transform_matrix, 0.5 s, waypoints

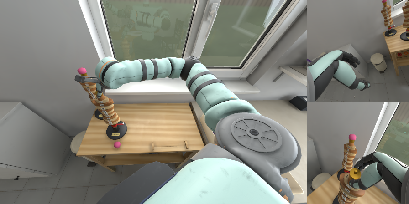R 498 -25 362, 16 47 -87, 95 -32 0, 32, tips 9 18 104, 19 61 106, 4 64 106. L 220 500 406, 0 -21 -98, -100 -1 0, 51, tips 12 -7 104, 18 -71 105, 3 -71 105. Base. Head -33 45. Camera 90 -42 681, 55 -38 -74, -54 -84 3
right matrix: 0.275 0.948 0.162 0.498 0.820 -0.320 0.475 -0.025 0.502 0.002 -0.865 0.362; gripper: 0.032; thumb: 0.009 0.018 0.104; index: 0.019 0.061 0.106; middle: 0.004 0.064 0.106
left matrix: 0.006 -1.000 0.002 0.220 -0.978 -0.006 -0.206 0.500 0.206 -0.001 -0.978 0.406; gripper: 0.051; thumb: 0.012 -0.007 0.104; index: 0.018 -0.071 0.105; middle: 0.003 -0.071 0.105
base: 0.000 0.000 0.000
head: -0.568 0.790

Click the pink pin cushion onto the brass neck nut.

right gripper: 0.046; thumb: 0.011 0.009 0.104; index: 0.018 0.069 0.105; middle: 0.004 0.069 0.105
left matrix: 0.006 -1.000 0.002 0.220 -0.979 -0.006 -0.206 0.500 0.206 -0.001 -0.979 0.406; middle: 0.003 -0.072 0.105
base: 0.000 0.000 0.001
